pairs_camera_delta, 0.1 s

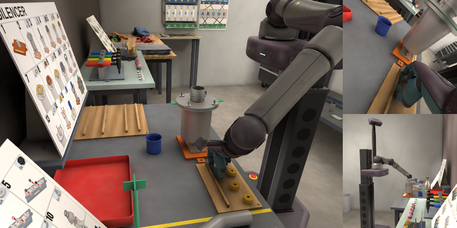R 131 182 731, -3 90 42, -19 -42 89, 5, tips 18 32 107, 18 60 108, 7 44 69, -10 40 61, -21 39 55. Base. Camera 469, 2 -91 -42

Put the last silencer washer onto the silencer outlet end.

position x=+0 y=+1 z=+1 rotation rx=+0.0 ry=+0.1 rz=+0.0 grip=-5 thumb thumb_x=+0 thumb_y=+3 thumb_z=-2 index index_x=+0 index_y=-5 index_z=-2 middle middle_x=+0 middle_y=+0 middle_z=-2 ring ring_x=+0 ring_y=+0 ring_z=-2 little little_x=+0 little_y=+0 little_z=-2 | base forward=+0 left=+0 turn_left=+0.0
